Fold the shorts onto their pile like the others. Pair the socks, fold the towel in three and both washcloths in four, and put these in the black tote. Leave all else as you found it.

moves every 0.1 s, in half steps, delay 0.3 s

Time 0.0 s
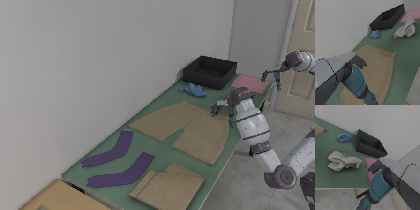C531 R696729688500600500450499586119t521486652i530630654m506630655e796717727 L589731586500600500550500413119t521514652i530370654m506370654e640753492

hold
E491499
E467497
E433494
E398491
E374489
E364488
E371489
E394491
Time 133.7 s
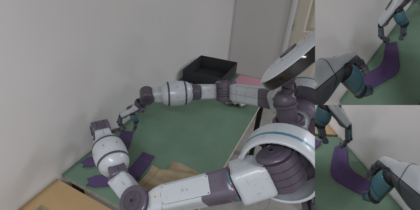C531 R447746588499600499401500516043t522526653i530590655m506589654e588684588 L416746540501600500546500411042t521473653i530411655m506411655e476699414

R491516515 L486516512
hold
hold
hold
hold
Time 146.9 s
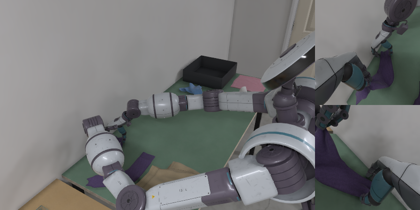C531 R429760580498600500402498521063t521516653i530599655m506599655e569690573 L414736534500600500537500407000t518450652i530443653m503438655e473695409

hold
hold
hold
hold
hold
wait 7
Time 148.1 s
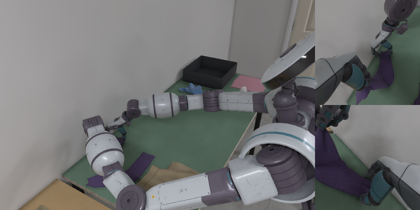C531 R429760580498600501402498521063t521516653i530599655m506599655e569690573 L414736534500600500537500407000t518450652i530443653m503438655e473695409

hold
hold
hold
hold
hold
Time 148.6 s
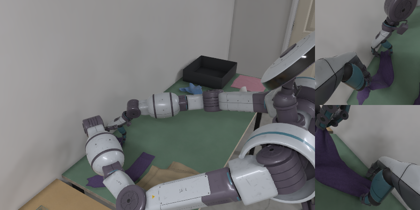C531 R429760580498600501402498521063t521516653i530599655m506599655e569690573 L414736534500600500537500407000t518450652i530443653m503438655e473695409

hold
hold
hold
hold
hold
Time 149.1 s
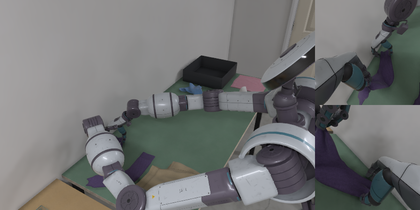C531 R429760580498600501402498521063t521516653i530599655m506599655e569690573 L414736534500600500537500407000t518450652i530443653m503438655e473695409

hold
hold
hold
hold
hold
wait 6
